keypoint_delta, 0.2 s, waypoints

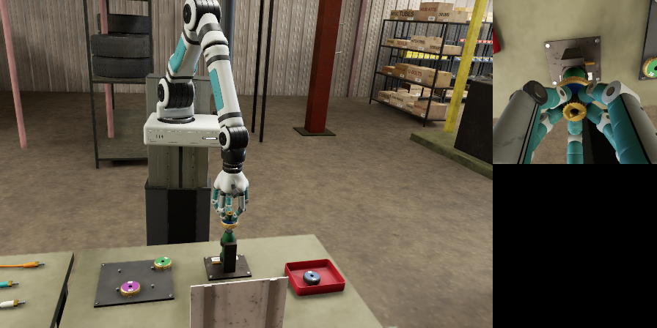R -16 586 1098, 0 100 0, -69 0 73, 24, tips 0 -20 147, 20 -6 146, 12 16 147, -11 16 147, -19 -7 147. Base. Camera 786, 2 35 94, 100 -6 0

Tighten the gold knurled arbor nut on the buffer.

R500500500505500499493500499t500500500i500501500m500501500r500501500l500500500 B500500500
